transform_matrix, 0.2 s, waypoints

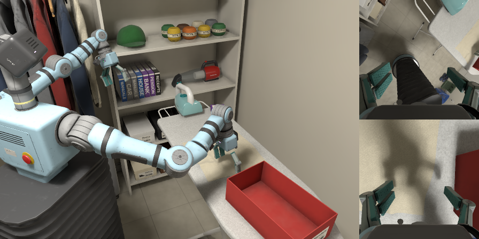R 343 -595 921, 7 -15 -99, -64 -76 7, 111. L 520 17 1101, -8 -34 -94, -12 -93 35, 120. Camera -481 -766 1624, 78 36 -52, 40 -92 -3
right matrix: 0.761 -0.645 0.069 0.343 -0.631 -0.761 -0.147 -0.595 0.148 0.068 -0.987 0.921; gripper: 0.111
left matrix: 0.989 -0.121 -0.082 0.520 -0.142 -0.928 -0.344 0.017 -0.035 0.352 -0.935 1.101; gripper: 0.120

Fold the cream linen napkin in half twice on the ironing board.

right matrix: 0.655 -0.751 0.088 0.351 -0.740 -0.660 -0.129 -0.579 0.155 0.020 -0.988 0.928
left matrix: 0.989 -0.121 -0.082 0.520 -0.143 -0.928 -0.344 0.017 -0.035 0.352 -0.935 1.101
